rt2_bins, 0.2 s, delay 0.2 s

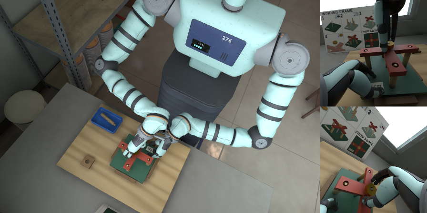R 448 -86 139, 0 -1 -100, 90 -43 0, 42, tips 13 12 104, 17 66 105, 4 67 105. L 391 -48 64, 10 -58 -81, -93 -34 13, 18, tips 13 -18 104, 13 -60 106, 5 -37 63. Base. Camera 677 43 1041, -45 -14 -88, -46 88 10

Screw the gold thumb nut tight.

0 127 128 128 128 128 216 121 128 128 128 128 128 128 128 128 128 128 128 128 128 128 128 190 128 128 128 128 128 128 128 128 128 128 128 128
